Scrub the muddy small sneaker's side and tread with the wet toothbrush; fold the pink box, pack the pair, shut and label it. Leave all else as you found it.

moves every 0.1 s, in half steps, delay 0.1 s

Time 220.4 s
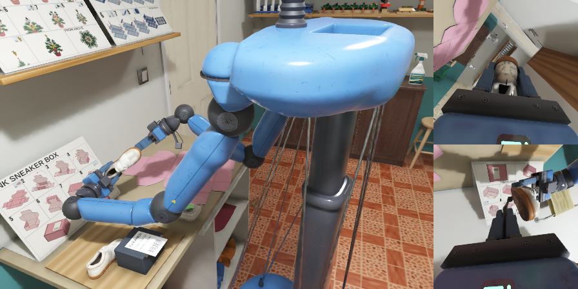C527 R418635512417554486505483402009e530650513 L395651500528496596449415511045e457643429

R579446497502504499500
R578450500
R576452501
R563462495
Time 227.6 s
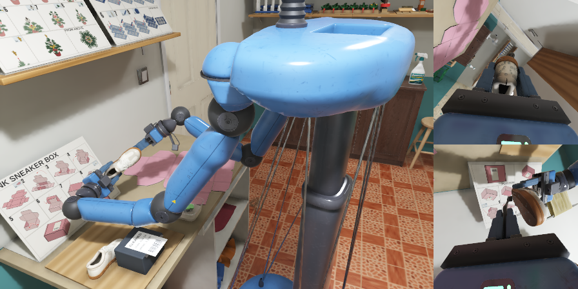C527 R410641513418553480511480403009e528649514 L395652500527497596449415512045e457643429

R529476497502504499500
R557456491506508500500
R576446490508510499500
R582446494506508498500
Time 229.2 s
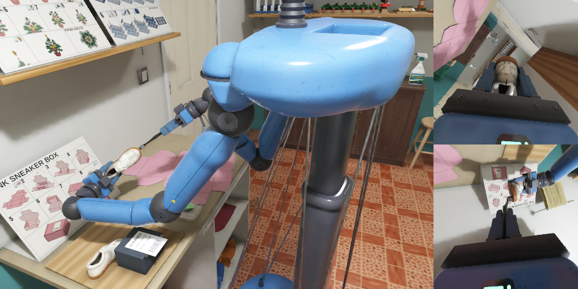C527 R442620511417555490502485401009e537653512 L395651500528496596449415511045e456643429

R426544501
R419550499498496501500
R419552499496494502500
R419554504494492502500
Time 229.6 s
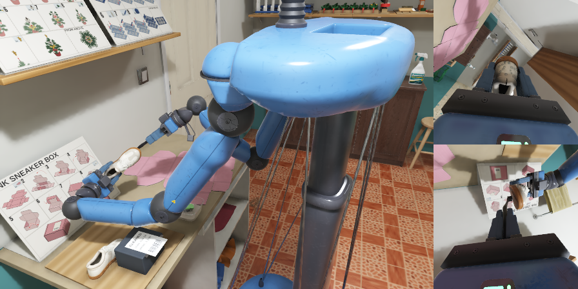C527 R426630511417555488503484401009e534652512 L395652500527496596449415512045e457643429

R422552507493488503500
R438544507492488501500
R460530504494490500500
R497502499498498501500
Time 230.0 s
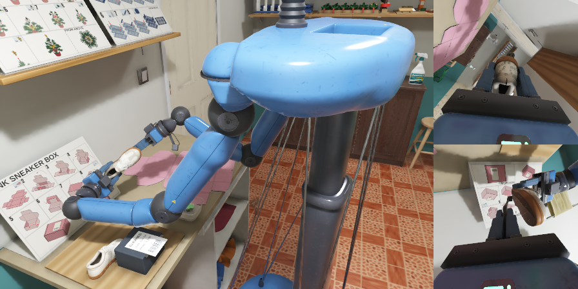C527 R410641513418553480511480403009e528649514 L395652500527497596449415512045e457643429

R523482497503504501500
R507494497498500501500
R482514499496494502500
R494504500498496501500
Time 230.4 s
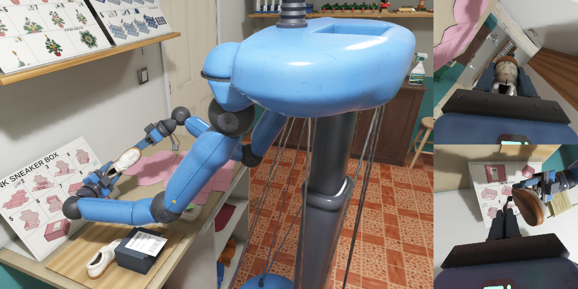C527 R411640512418553480510480403009e528649514 L395651500527496596449415511045e457643429

R523480499502504499500
R556458494506508500500
R576446490508510499500
R583444491506508498500
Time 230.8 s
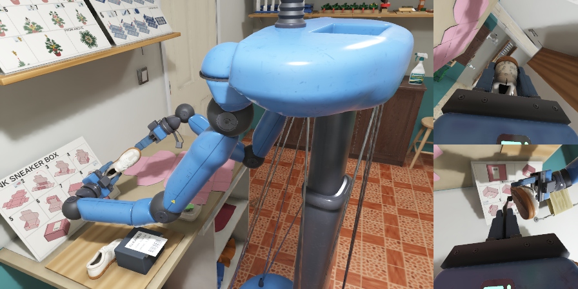C527 R418635512417554485506483402009e530650514 L395652501528496596449415512045e457643429

R581446496502504499500
R579450502500500500500
R573454504
R546472500
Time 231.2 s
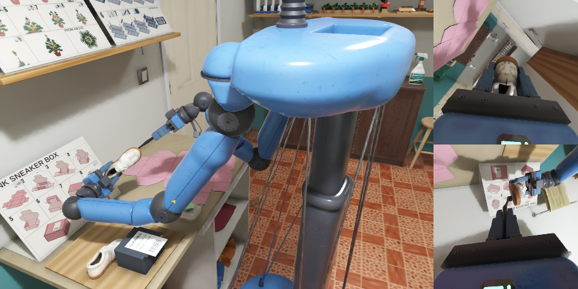C527 R436623511417554490502485401009e536653512 L395651500528496596449415511045e457643429

R514490498
hold
hold
R504506524503496501500
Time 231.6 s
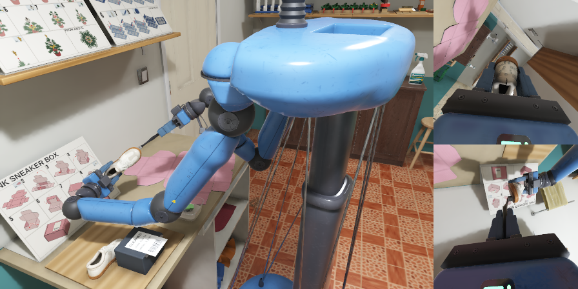C527 R440621512417555490503485401009e536653512 L395651500528496596449415511045e457643429

R512516543510492502500
R531532526529480507500
R549546497546468511500
R557550476555462512500
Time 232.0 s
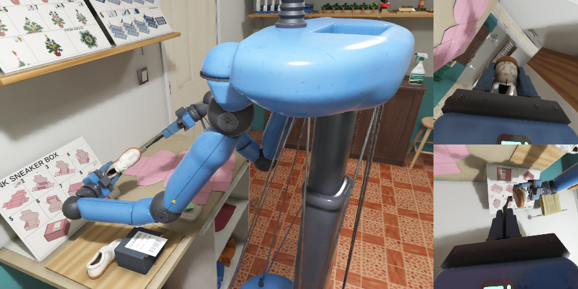C527 R444627517416553488515501401009e543655514 L395652501527497596449415512045e457643429

R559550464557460511500
R557552461557460511500
R558554463557458511500
R558554463558456508500
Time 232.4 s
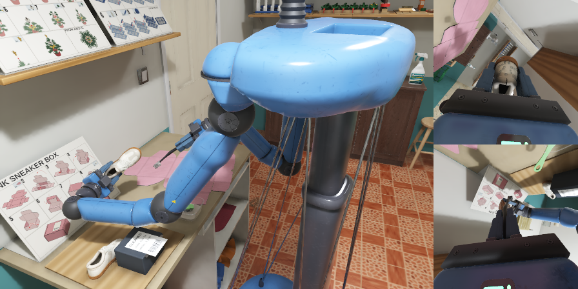C527 R457638509416552485541544420009e565658509 L395651500527496596449415511045e457643429

R558554463558456508500
R558554463556456509500
R558552463556456509500
R557552461556454509500
